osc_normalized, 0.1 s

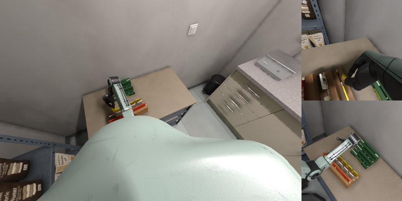R 566 179 100, -45 -2 -89, 59 75 -31, 0, tips 25 37 150, 27 57 145, 7 43 87, -12 40 81. Camera 93 -20 889, 46 -15 -87, -31 -95 0

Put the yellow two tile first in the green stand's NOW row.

[0.020, -0.014, 0.001, -0.008, -0.005, 0.121, 1.00, 0.000, 0.000, 0.000, 0.000, 0.000, 0.000, 0.000, 0.000, 0.000, 0.000, 0.000, 0.000]
